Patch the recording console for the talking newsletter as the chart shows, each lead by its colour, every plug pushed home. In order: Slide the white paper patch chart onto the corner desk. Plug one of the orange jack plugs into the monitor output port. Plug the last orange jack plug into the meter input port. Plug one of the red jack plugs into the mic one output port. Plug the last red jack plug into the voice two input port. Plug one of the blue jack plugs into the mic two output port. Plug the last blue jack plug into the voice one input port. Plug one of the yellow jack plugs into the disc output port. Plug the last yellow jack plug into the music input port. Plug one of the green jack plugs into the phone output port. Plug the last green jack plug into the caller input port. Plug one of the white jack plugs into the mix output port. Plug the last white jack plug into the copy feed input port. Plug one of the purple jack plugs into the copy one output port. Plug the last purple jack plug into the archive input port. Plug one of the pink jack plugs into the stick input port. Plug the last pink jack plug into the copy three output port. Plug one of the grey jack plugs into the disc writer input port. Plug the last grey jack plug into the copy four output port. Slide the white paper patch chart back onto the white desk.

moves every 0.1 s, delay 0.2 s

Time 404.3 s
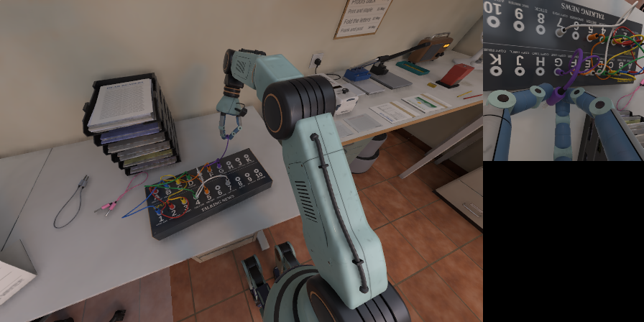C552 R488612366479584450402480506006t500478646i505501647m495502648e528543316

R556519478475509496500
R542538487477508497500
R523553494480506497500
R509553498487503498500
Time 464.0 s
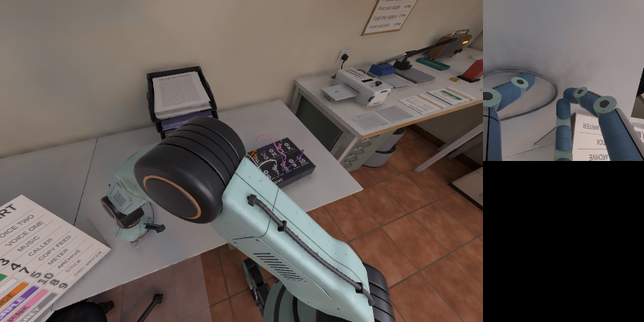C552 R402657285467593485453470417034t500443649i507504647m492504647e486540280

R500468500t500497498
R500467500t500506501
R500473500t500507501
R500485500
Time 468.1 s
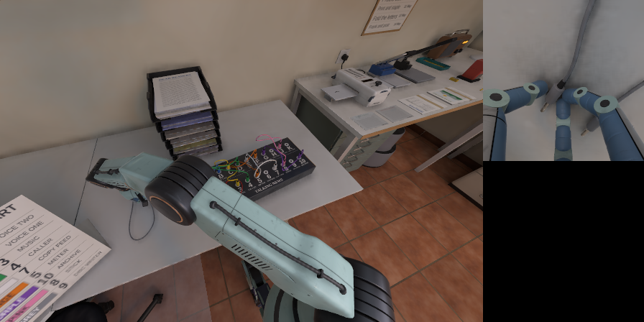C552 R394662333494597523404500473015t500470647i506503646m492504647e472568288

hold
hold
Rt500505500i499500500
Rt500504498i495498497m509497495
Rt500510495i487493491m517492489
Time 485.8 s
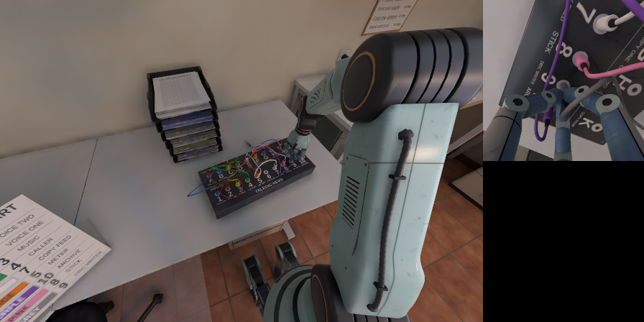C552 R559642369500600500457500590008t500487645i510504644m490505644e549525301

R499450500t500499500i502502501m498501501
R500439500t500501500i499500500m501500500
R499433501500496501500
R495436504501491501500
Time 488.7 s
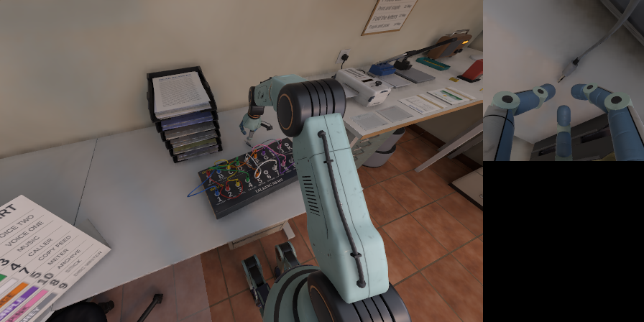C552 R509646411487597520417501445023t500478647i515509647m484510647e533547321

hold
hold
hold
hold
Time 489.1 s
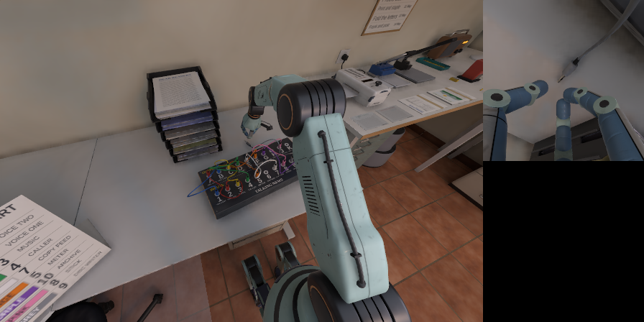C552 R509646411487597521417501445015t500470647i507504647m492504647e533547321

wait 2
R497517496497502499500
R494534493494505497500
R494541495494505497500
R495537498496504498500
R498523499498502498500
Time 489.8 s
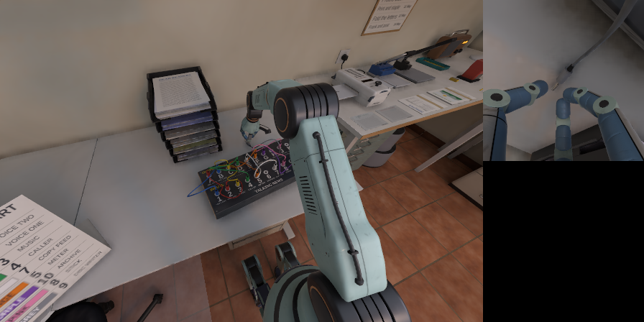C552 R507656409490598515414500449015t500470647i507504647m492504647e530554325

hold
Rt500499500i502502501
Ri503503501
R500506499499500501500t500505500i498499500m505498499
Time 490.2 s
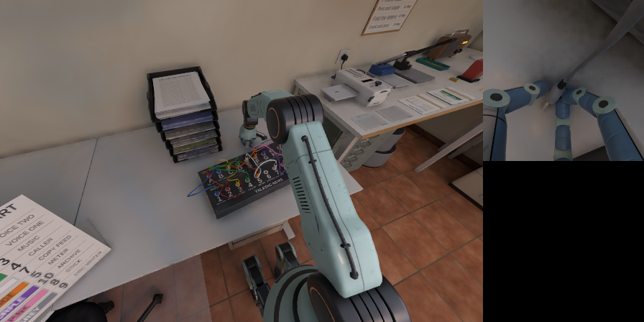C552 R506663409493599513413501451014t500471647i506503646m492504647e529558326

R500505499t500504500i498499501
hold
Rt500505500
Rt500501500m504500498
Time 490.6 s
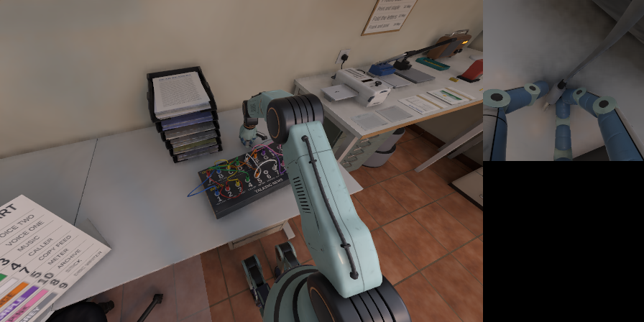C552 R506663408493599513413500451011t500473646i505502646m492503648e529558326

Rt500507498i491496495m512495493
Rt500513495i484491489m520491487
Rt500517492i479488483m524488482
R500505500t500516493i480489484
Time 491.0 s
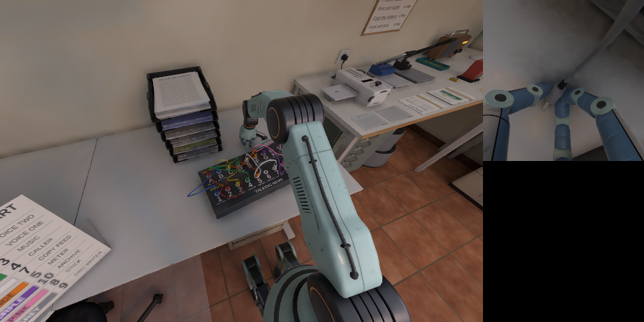C552 R506663408493599513413500451009t500475646i504502646m493502647e529558326

Rt500516493i479489485m524488483
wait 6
R500503500
R500498500
R500492500
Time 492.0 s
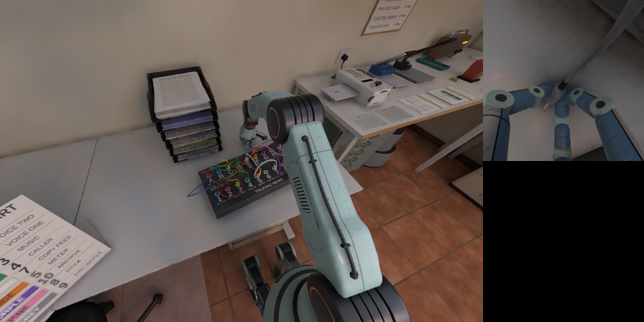C552 R506663408492599513413500451007t500477646i504501646m494501647e529558326

R500485500t500513495i482491487m521491486
R500482499t500510496i485493490m518492489
R500484499
R500487500
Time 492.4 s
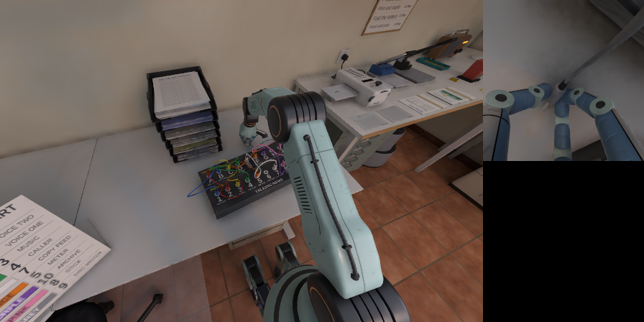C552 R506657408492599513413500451007t500476646i504501646m494501647e530555325

R500492501
hold
hold
hold
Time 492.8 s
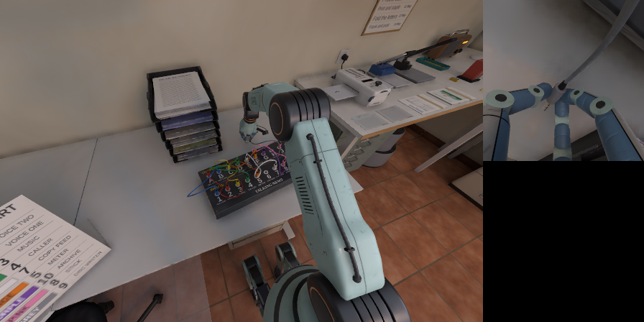C552 R506654408492599513413500451007t500476646i504501646m494501647e530554324

R500485500
R500467500
R500451500
R500443499499501500500
R501436499497507502500t500512495i484492489m519491487
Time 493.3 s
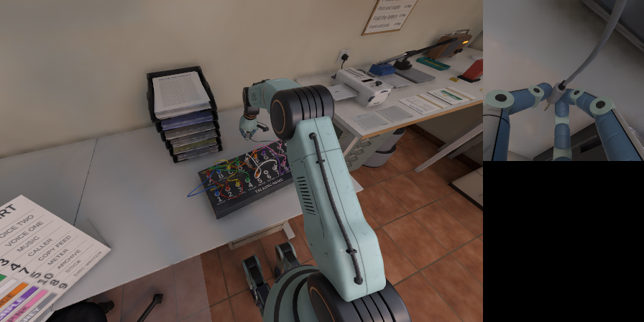C552 R506644408492599513413500451007t500476646i504501646m494501647e531548321

R503435498493513504500t500513494i482491487m521490485
R508438491489521506500t500515493i480490485m523489483
R513446482486526507500t500516493i479490484m524489482
R519457472485529509500
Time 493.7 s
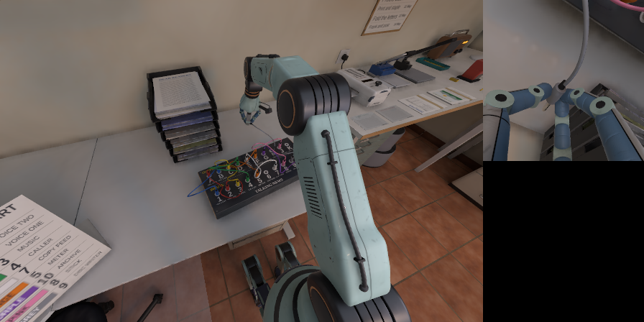C552 R507616407490599508407493464007t500476646i504501646m494501647e533543318

R525469465485529510500
R529481461485528510500
R530489459484528510500
R532495460483528511500
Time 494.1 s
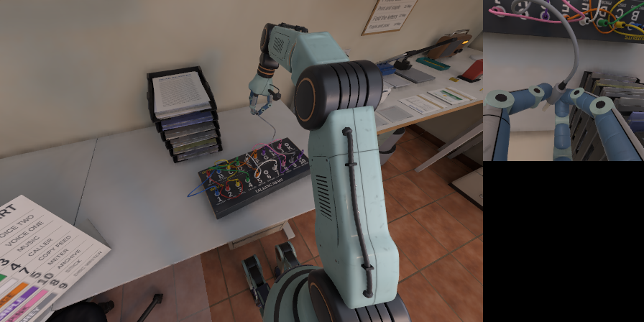C552 R516599394477597494403477508007t500477646i504501646m494501647e541532309

R535498463482528511500
R542500473481527512500
R546501487481526512500
R545504511480525512500
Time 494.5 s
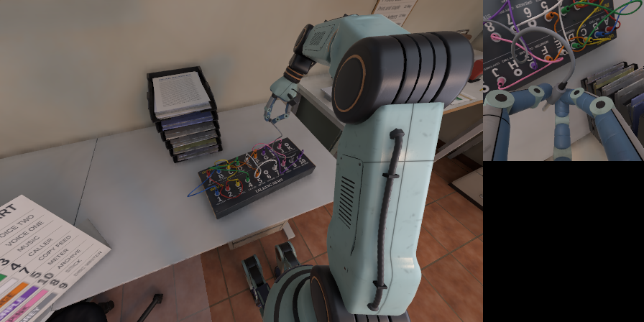C552 R530597377457589485420470552007t500477646i504501646m494501647e550524301

R540506533479523513500
R535515547478522514500
R530525548479520514500
R523542537480518514500
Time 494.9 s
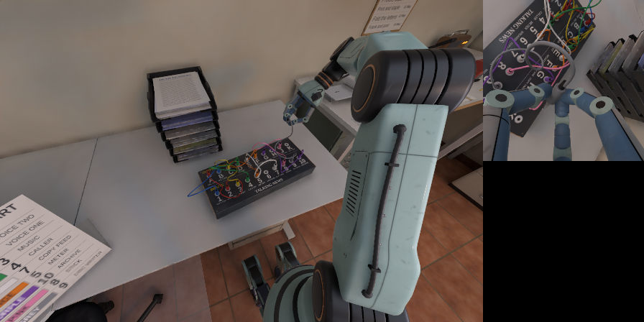C552 R548598384435573481451479585007t500477646i504501646m494501647e566542317

R515557524483516513500
R507563511489511510500
R501562503494507506500
R499554501497504503500t500513495i482491487m521490486
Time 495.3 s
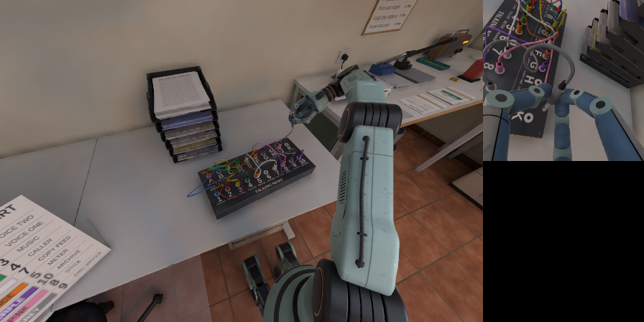C552 R556617398418554481476497597007t500477646i504501646m494501647e578571329

R500540501t500514494i480490485m522489484
R500522500t500513495i482491487m521490486
Rt500510496i485493490m518492488
hold
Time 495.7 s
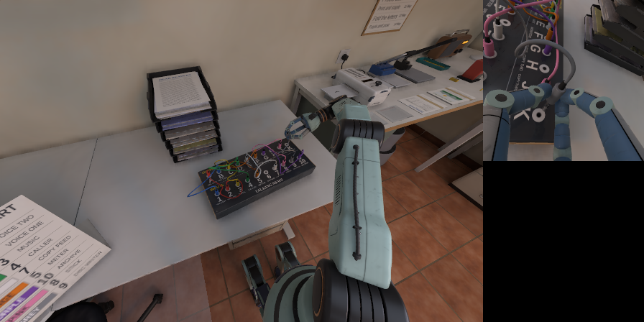C552 R556638398415549483481501598007t500476646i504501646m494501647e579580332

hold
R502501501t500511495i484492489
R503502501t500512495i483492488m519491487
R502503500
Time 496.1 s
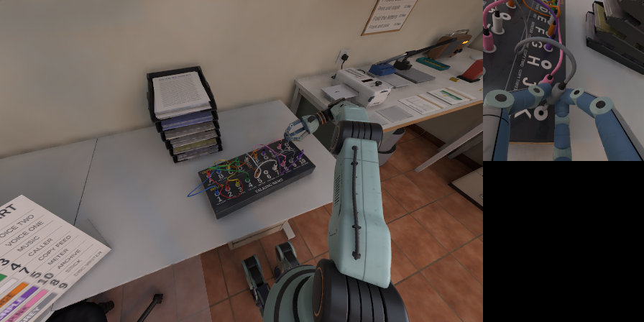C552 R556638398415549483481500598007t500476646i504501646m494501647e579580332

R501504500
R500505500
R501507501
R502505501
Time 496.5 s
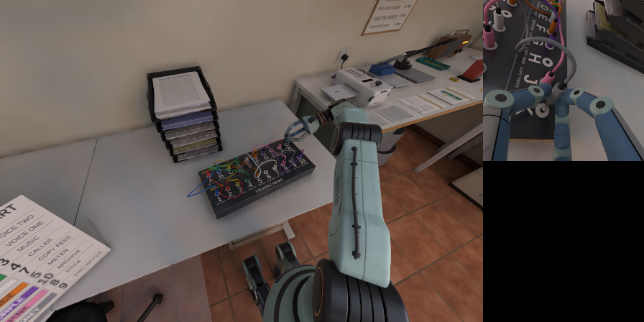C552 R557640398415549483481500598007t500476646i504501646m494501647e580582332

R504503501
R506501501
R506501501
R503502501
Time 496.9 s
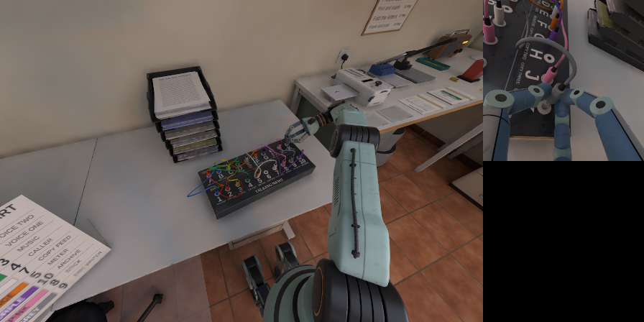C552 R558642399415549483481500598007t500476646i504501646m494501647e581585332

R501504500
R501506500
R501507500
Rt500514494i481491486m521490485
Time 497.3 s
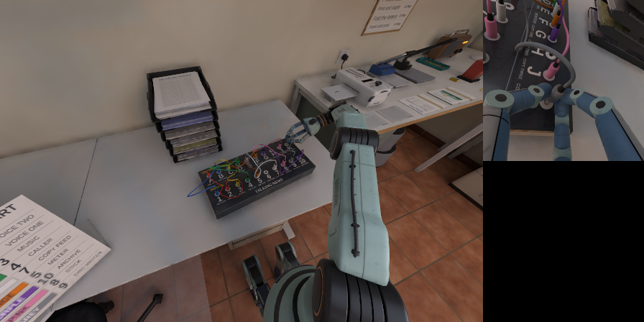C552 R559643399415549483481500598007t500476646i504501646m494501647e581587332

Rt500516493i478490484m523489483
Rt500518492i476488481m525488480
hold
Rt500513494i481491487m519491486
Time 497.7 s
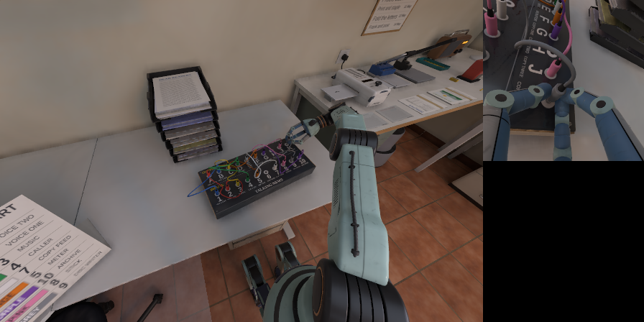C552 R559644399415549483481500598006t500477646i505501646m495501647e582588332

Rt500504498i493497496m507497496
Rt500499500i501501500m499501500
Rt500497500i503502500m497502500
Rt500496500i503502500m497502500
hold
Rt500499500
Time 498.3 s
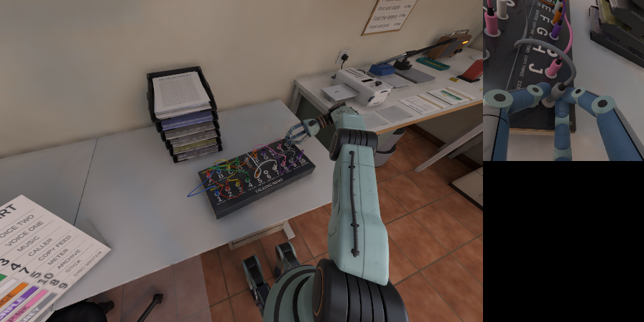C552 R559644399415549483481500598012t500474646i507502646m492502647e582588332

Rt500502500i509506500m490506500
R500500500500500498500t500505501i509506500m491507500
R499498500501500493500t500507501i508506501
R498497500502500486500i504504500m495504500
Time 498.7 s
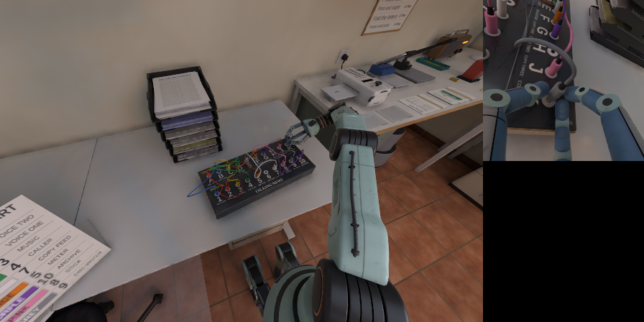C552 R559644399415550483481501598021t500474646i514506646m487506646e581587332

R497496499504500481500t500505500m496503500
R497494499505500477500m498501500
R497494497505500474500t500505499
R496494496505500472500
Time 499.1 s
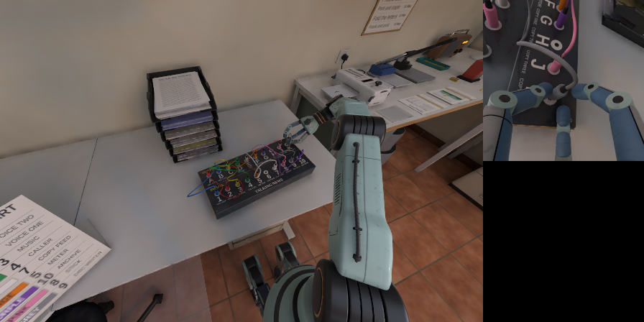C552 R559643399431571486481500598027t500477647i517510646m482510646e574569330

R495493496506500471500t500504498
R495491496506500471500m501500500
R496491496505500473500
R497493496504500475500t500499500
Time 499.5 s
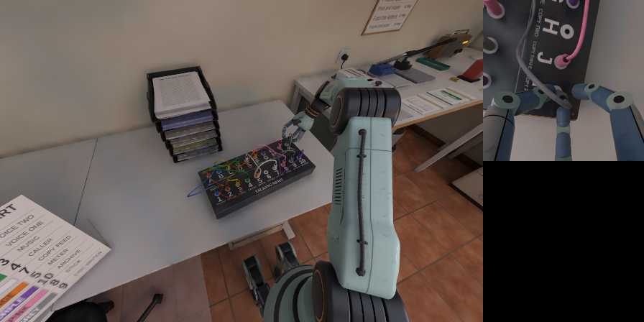C552 R558641397466594494481500598024t500482646i518510646m482510647e561548323

R498494496504500478500t500498501
R498494497504500482500
R498496498502500490500t500498501
R499498500500499496500
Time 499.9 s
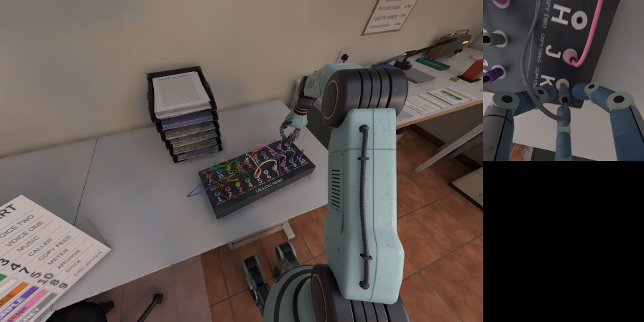C552 R558638396497600500482500598024t500481646i518510646m482510647e551539317

hold
R500500500500500500500
hold
Rt500505500i497498500m504497500
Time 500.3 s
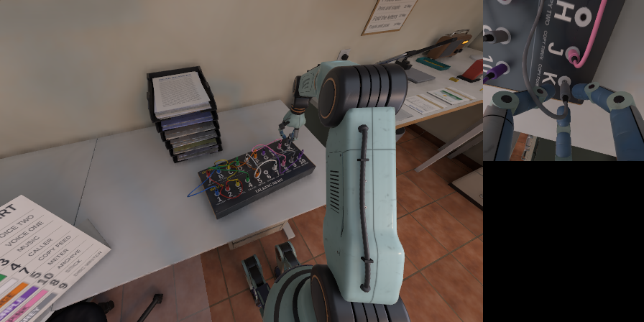C552 R558638395500600500481500598025t500480647i518510646m482510647e550539316

R498499500
R497497500t500505500i497498500m504497500
Rt500505500i496498500m505498500
R499499500t500505500i496498500m505498500
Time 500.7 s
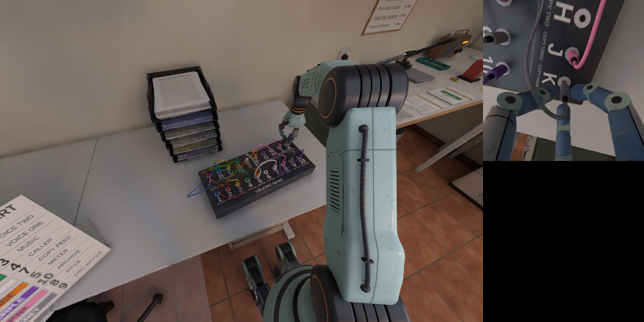C552 R557637395500600500481500598017t500484647i515509646m486508647e550538316

Rt500505500m505498500
R500500500t500505500i496498500m505497500
R501501500t500505500i496498501m500500499
R502502501t500505500i496498500
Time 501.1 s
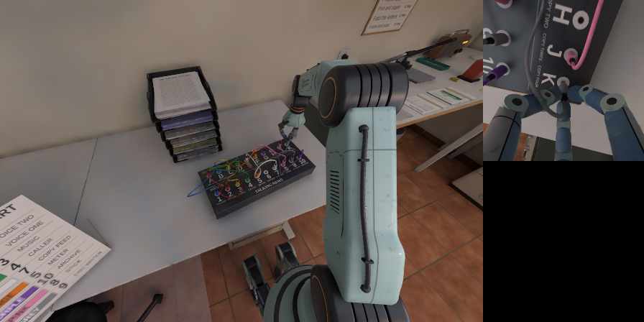C552 R557637395500600500481500598008t500490647i511507646m490506647e550538316

R502505501t500500499i496497500m499500499
R501508501t500502499i498498499m502498499
R500510500t500506496i492495495m509495496
R500511500t500507497
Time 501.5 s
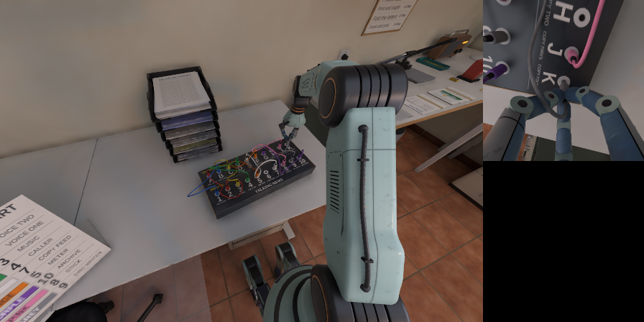C552 R558638396500600500481500598004t500492647i508505647m489506646e550539317

R500514500i493496496
R500515500
R500514500
R500511500
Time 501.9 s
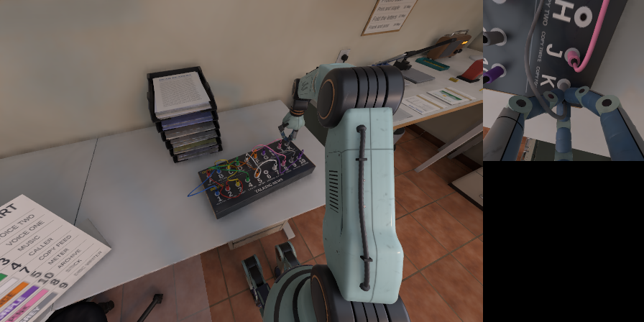C552 R558641396500600500481500598003t500493646i508505646m490506646e550540318

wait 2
Rt500505498i494497497m506496497
R500508501t500498499i500500499m501499499
R500507501t500491500i506504500m495503500
R500503500t500488501i508505501m493504501
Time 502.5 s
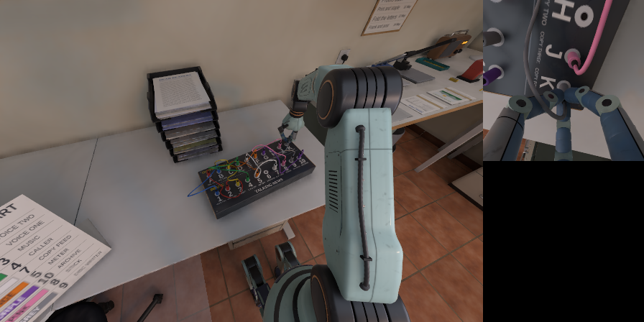C552 R558641396500600501481500598003t500492646i509505646m490506646e550540318

R500493500t500488501i509506501m492505501
R500481500i507504501m493504501
R500470500t500498500i502502501m498502501
R500465500t500501500
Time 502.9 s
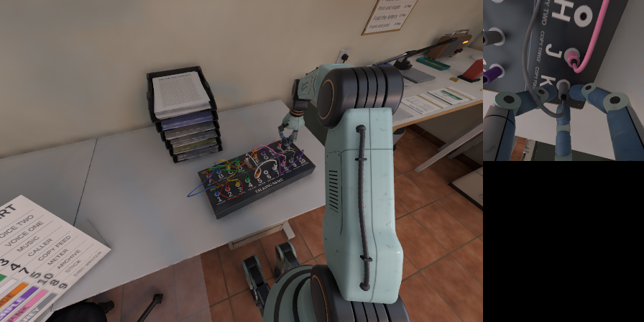C552 R558638396500600500481500598024t500480647i517510646m483510646e550539316

R500462499i499500500m501500500
R500460500
R500460500
R500464500
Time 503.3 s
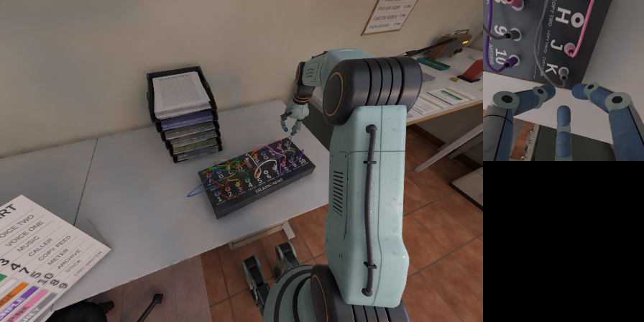C552 R558621396500600500481500598024t500480647i517510647m483510647e550534312

R500469500
R500475500
R500486500
hold
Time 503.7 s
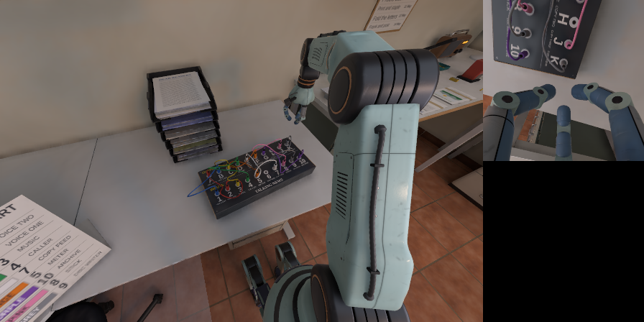C552 R558607396500600500481500598023t500481647i517510647m483510646e550532310

hold
hold
B500501500
B500503502
R500500500 B500507505
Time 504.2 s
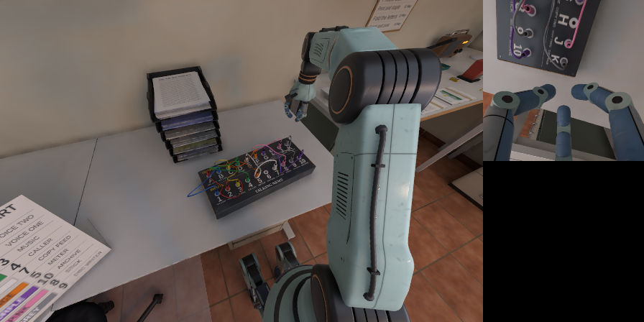C552 R558606396500600500481500598023t500481647i517510647m483510646e550532309

B500513508
B500519512
B500523515
B500526517
